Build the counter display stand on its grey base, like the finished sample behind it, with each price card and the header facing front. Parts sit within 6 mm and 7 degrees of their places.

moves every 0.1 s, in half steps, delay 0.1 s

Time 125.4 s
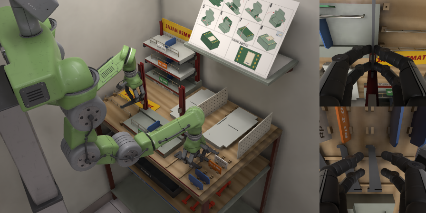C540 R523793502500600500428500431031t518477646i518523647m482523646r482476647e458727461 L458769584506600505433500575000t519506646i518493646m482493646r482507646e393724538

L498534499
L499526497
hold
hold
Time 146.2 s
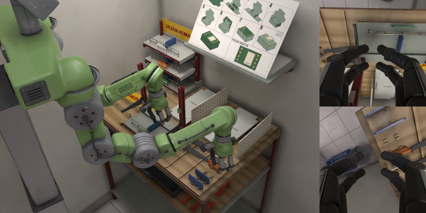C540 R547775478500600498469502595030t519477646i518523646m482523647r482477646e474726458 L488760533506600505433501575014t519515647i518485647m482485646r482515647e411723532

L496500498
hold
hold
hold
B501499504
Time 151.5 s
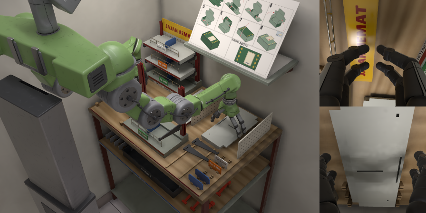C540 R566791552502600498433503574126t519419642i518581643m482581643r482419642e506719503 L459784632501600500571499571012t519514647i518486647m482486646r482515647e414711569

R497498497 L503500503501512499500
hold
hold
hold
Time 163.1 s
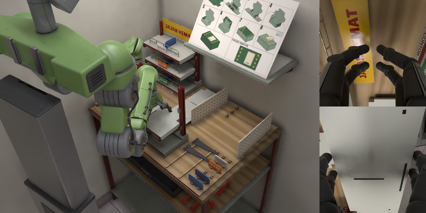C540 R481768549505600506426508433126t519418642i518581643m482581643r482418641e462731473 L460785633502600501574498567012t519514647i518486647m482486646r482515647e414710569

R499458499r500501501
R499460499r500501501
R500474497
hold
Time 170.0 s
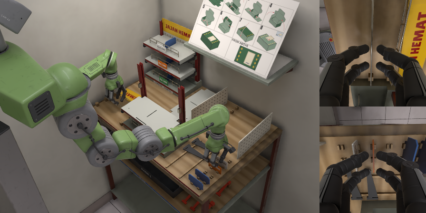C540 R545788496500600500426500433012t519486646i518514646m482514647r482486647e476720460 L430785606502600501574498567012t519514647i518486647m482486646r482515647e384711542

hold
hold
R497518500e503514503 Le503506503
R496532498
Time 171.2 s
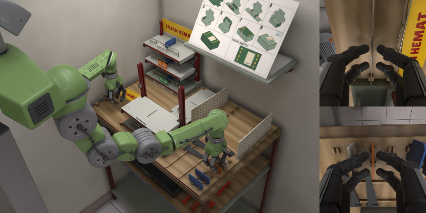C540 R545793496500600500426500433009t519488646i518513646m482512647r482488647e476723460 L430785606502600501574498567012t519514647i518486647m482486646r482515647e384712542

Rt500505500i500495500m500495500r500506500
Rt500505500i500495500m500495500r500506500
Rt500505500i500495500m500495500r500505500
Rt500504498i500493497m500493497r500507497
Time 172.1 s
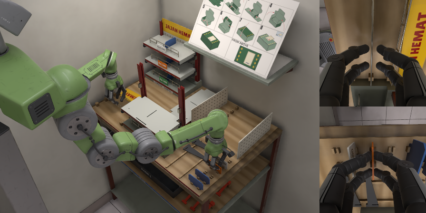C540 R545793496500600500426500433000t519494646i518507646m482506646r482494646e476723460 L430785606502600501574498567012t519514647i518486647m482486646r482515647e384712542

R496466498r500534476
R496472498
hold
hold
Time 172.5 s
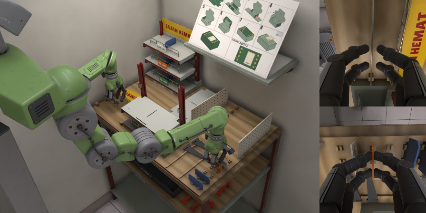C540 R544788496500600500426501433000t519494646i518507646m482506646r482494646e475722460 L430785606502600501574498567012t519514647i518486647m482486646r482515647e384712542

hold
R490468504
R478438512
R457420527501500499500
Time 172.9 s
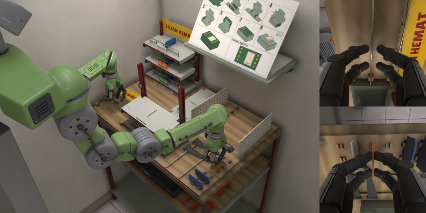C540 R542781498501600501426501433000t519494646i518507646m482506646r482494646e474721460 L430785606502600501574498567012t519514647i518486647m482486646r482515647e384712542

R432420539501498499500
R417424549501498499500
R412430553
R408438554500500500500
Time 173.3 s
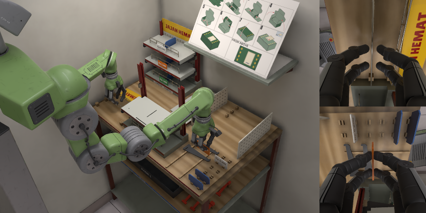C540 R528767506502600502427503432000t519494646i518507646m482506646r482494646e465719461 L430785606502600501574498567012t519514647i518486647m482486646r482515647e384712542

R408442554
R405448554
R402454554
R398462555
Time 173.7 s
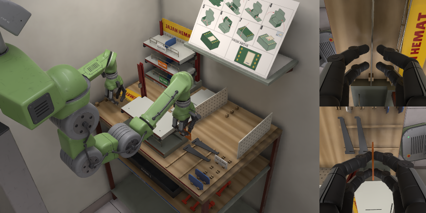C540 R506756519503600502427503432000t519494646i518507646m482506646r482494646e456717463 L430785606502600501574498567012t519514647i518486647m482486646r482515647e384712542

R398470558e466480516 Le503500503
R397478560501502501500e467480518 Le503502503
R397484560e468484522 Le503502503
R397490560
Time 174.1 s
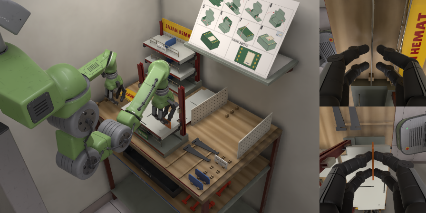C540 R488752530503600502426503433000t519494646i518507646m482506646r482494646e448713466 L430786606502600501574498567012t519514647i518486647m482486646r482515647e384713542

R399494560
R407504556500498500500
R418512547501498499500e475504523 Le503500503
R444528531
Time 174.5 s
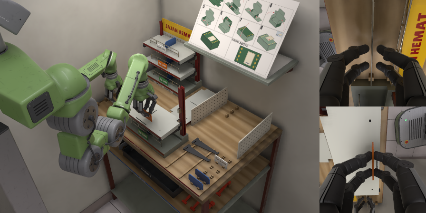C540 R469753542504600502427504432000t519494646i518507646m482506646r482494646e443714471 L430786606502600501574498567012t519514647i518486647m482486646r482515647e384713542

R470538515
R489526503
R497508497
hold
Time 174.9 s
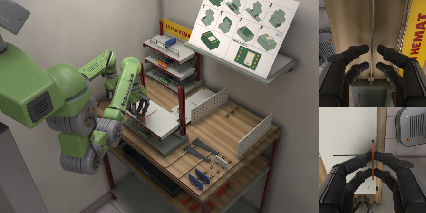C540 R465758545503600502427504432000t519494646i518507646m482506646r482494646e441717472 L430786606502600501574498567012t519514647i518486647m482486646r482515647e384713542

hold
hold
hold
R503502497503500500500
R504506496504500499500
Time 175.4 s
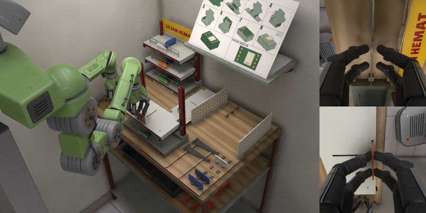C540 R465758545503600503427504432000t519494646i518507646m482506646r482494646e441717471 L430786606502600501574498567012t519514647i518486647m482486646r482515647e384713542

hold
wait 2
R497500497
hold
R497500497
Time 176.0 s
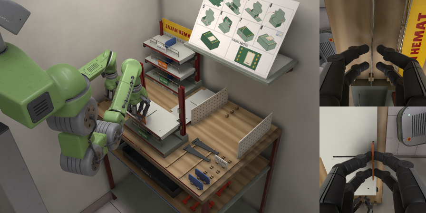C540 R465759544504600504427506432000t519494646i518507646m482506646r482494646e441718470 L430786606502600501574498567012t519514647i518486647m482486646r482515647e384713542

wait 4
R502500496
hold
hold
hold
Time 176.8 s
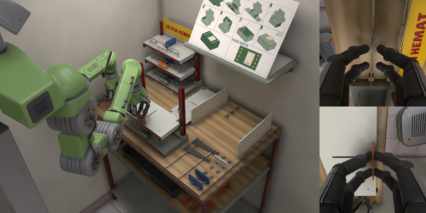C540 R465759544504600504427506432000t519494646i518507646m482506646r482494646e441718470 L430786606502600501574498567012t519514647i518486647m482486646r482515647e384713542

R497500497
R497504497
R499504496
R500502497
hold
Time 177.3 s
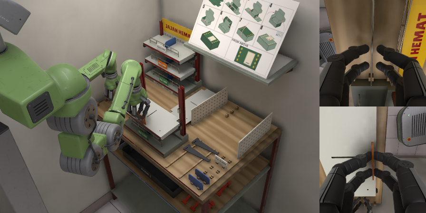C540 R465760544504600504427506432000t519494646i518507646m482506646r482494646e441719470 L430785606502600501574498567012t519514647i518486647m482486646r482515647e384713542

R501502499
R503502500
R503502500
hold
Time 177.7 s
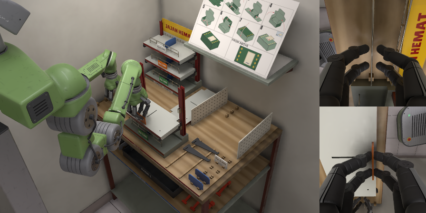C540 R465760544504600504427505432000t519494646i518507646m482506646r482494646e441719470 L430785606502600501574498567012t519514647i518486647m482486646r482515647e384713542

R499500496
R496500493
R494500494
hold
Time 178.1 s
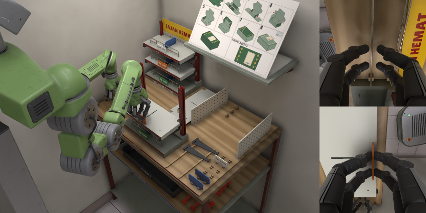C540 R465761544504600504427506432000t519494646i518507646m482506646r482494646e441719470 L430786606502600501574498567012t519514647i518486647m482486646r482515647e384713542

R500502497
hold
R501504499
R501508499
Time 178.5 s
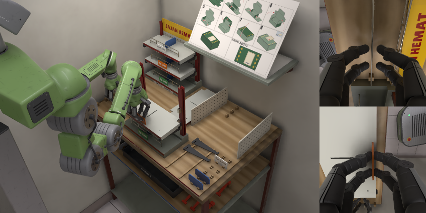C540 R465761544504600504427506432000t519494646i518507646m482506646r482494646e441719470 L430786606502600501574498567012t519514647i518486647m482486646r482515647e384713542

R501512499
R499508499
hold
R500502497
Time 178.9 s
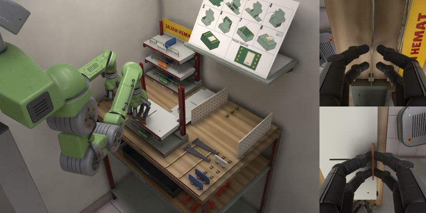C540 R465763544504600504427506432000t519495646i518507646m482506646r482494646e441720470 L429785606502600501574498567012t519514647i518486647m482486646r482515647e384713542

hold
Rt500518490i500473484m500473484r500527484 L499502499
Rt500506497i500490496m500490496r500510496 L499518499
R500500497t500499500i500501500m500501500r500499500 L499534499501502501500
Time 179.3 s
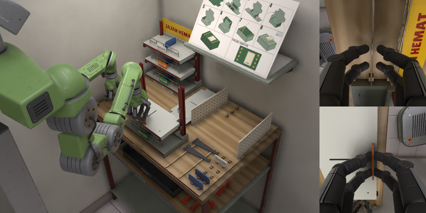C540 R465763544504600504427506432000t519494646i518507646m482507646r482494646e441720470 L429786606502600501574498567012t519514647i518486647m482486646r482515647e384713543

Rt500499500r500499500 L497530497
Rt500499500i500501500m500501500r500499500
Rt500498500i500502500m500502500r500498500
Rt500495500i500505500m500505500r500495500
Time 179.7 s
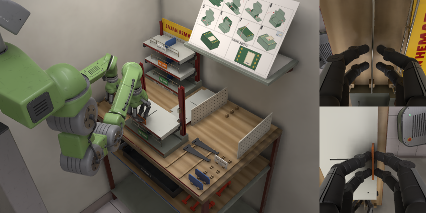C540 R465763544504600504427506432001t519492646i518509646m482509646r482491647e441720470 L429791606501600501574498567012t519514647i518486647m482486646r482515647e385714543

Rt500494500i500506500m500506500r500494500
R497494497t500496500i500504500m500504500
R497478497r500498500
R502460496
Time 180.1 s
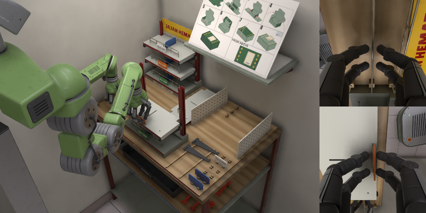C540 R465761544504600504427505432012t519486646i518514646m482514646r482486647e441720470 L429791606501600501574498567012t519514647i518486647m482486646r482515647e385714543

R512452486
R526460472
R548482452
R568508432
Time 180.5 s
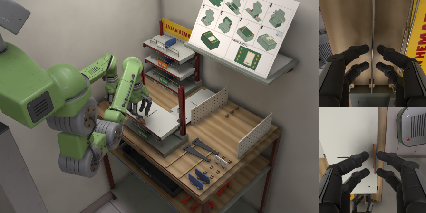C540 R471754539504600504427506432012t519486646i518514646m482514646r482486647e442716467 L429791606501600501574498567012t519514647i518486647m482486646r482515647e385714543

R580526421499500501500
R584532417
R584534417499502501500
R584536417496502501500
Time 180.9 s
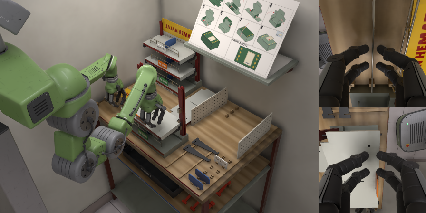C540 R486759525503600504427505432012t519486646i518514646m482514646r482486647e445719458 L429791606501600501574498567012t519514647i518486647m482486646r482515647e385714543

R581538417
R583536419497500500500
R584534417497500500500
R584534417497500500500
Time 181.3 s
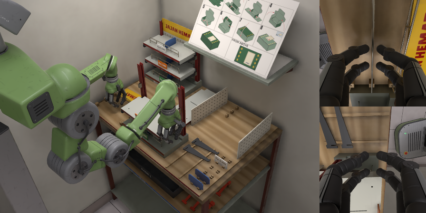C540 R503767508501600502426502433012t519486646i518514646m482514646r482486647e449722453 L429791606501600501574498567012t519514647i518486647m482486646r482515647e385714543

R583534419497500500500
R583536419 L499498499
R578542423
R570550431499500499500
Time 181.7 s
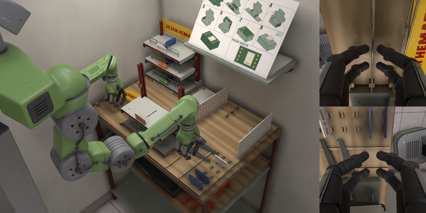C540 R523776489500600501426501433012t519486646i518514646m482514646r482486647e456723450 L429791606501600501574498567012t519514647i518486647m482486646r482515647e385714543

R548554452
R525552474499500499500
R507534490
hold
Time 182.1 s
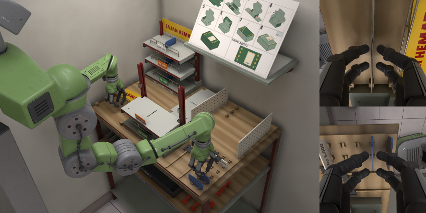C540 R530786482499600500426500433012t519486646i518514646m482514646r482486647e460726450 L430791606501600501574498567012t519514647i518486647m482486646r482515647e385714543

hold
hold
hold
hold
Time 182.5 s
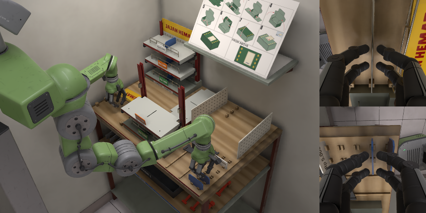C540 R530786482500600500426500433012t519486646i518514646m482514646r482486647e459726450 L429791606501600501574498567012t519514647i518486647m482486646r482515647e385714543

hold
R497498500
hold
R497498500
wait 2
Lt500495500i500505500m500505500r500494500
hold
Lt500495500i500505500r500494500
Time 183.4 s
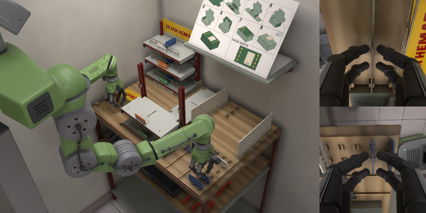C540 R530786482500600500426500433012t519486646i518514646m482514646r482486647e459726450 L429791606501600501574498567008t519512647i518488647m482488647r482512647e385714543

Lt500495500i500506500m500505500r500494500
Lt500495500i500506500m500505500r500494500
Lt500499500i500502499m500501500r500497499
Lt500496498i500508496m500507497r500492496
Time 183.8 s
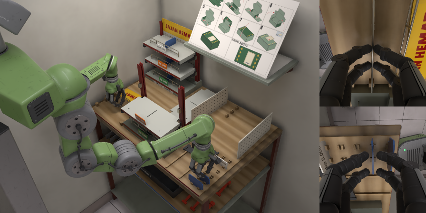C540 R530786482500600500426500433012t519486646i518514646m482514646r482486647e459726450 L429791606501600502574498567001t519508648i518491648m482491647r482508648e385714543

Lt500492496i500513493m500512494r500487493
Lt500490494i500516492m500515492r500484492
hold
L499488499
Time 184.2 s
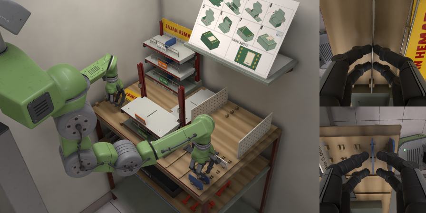C540 R530786483500600500426500433012t519486646i518514646m482514646r482486647e459726450 L429791606501600501574498567000t519507646i518492647m482492646r482507647e385714543

L499470499
L499466499t500491496
L496480498
hold
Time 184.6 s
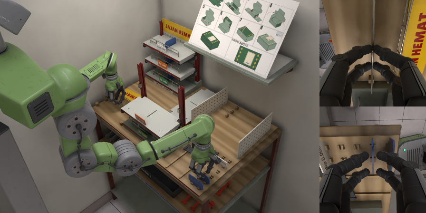C540 R530786482500600500426500433012t519486646i518514646m482514646r482486647e459726450 L429786606501600502574498567000t519507646i518492646m482492646r482507647e384713542

hold
L499498499
L496484493500502500500
L489460483501508504500
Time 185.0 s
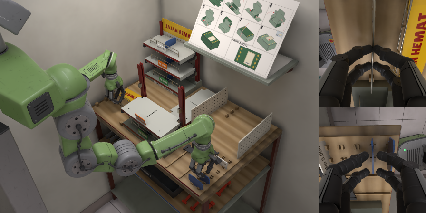C540 R530787483500600500426500433012t519486646i518514646m482514646r482486647e459726450 L429785606501600501575498566000t519507646i518492646m482492646r482507647e384713542

L478444457503518509500
L468446426505530514500
L470454404505530514500
L489458398501520507500
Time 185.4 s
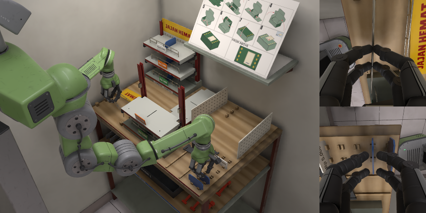C540 R530786483500600500426500433012t519486646i518514646m482514646r482486647e459726450 L424775593494600506585502553000t519507646i518492646m482492646r482507647e379715529

L511456398497506497500
L527450403496492490500
L539444408493484487500
L550442411495480489500
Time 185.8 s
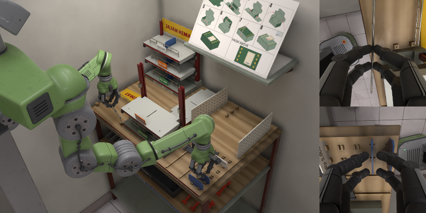C540 R530786482500600500426500433012t519486646i518514646m482514646r482486647e459726450 L431763571501600504583497556000t519507646i518492646m482492646r482507647e375716517

L564446417496482490500
L578454426497486491500
L591460433499490493500
L598468440500490497500
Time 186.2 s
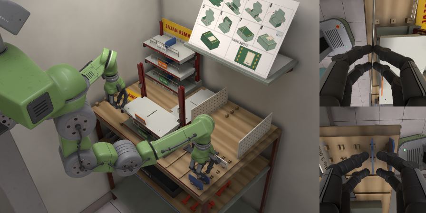C540 R530786482500600500426500433012t519486646i518514646m482514646r482486647e459726450 L445755558505600504577493563000t519507646i518492646m482492646r482507647e380714514

L599478445501492499500
L596490450501494499500
L579504461
L549520476501498499500
